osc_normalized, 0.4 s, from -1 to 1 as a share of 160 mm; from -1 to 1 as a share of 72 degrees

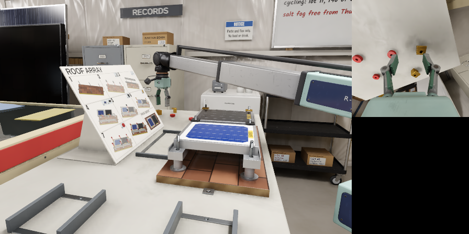R 1051 236 945, 0 0 -100, 95 32 0, 60. Base. Camera -122 709 1157, 88 -41 -22, -42 -91 0

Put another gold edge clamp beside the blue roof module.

[0.039, 0.004, -0.024, 0.000, 0.004, -0.012, -0.26, 0.000, 0.000, 0.000]
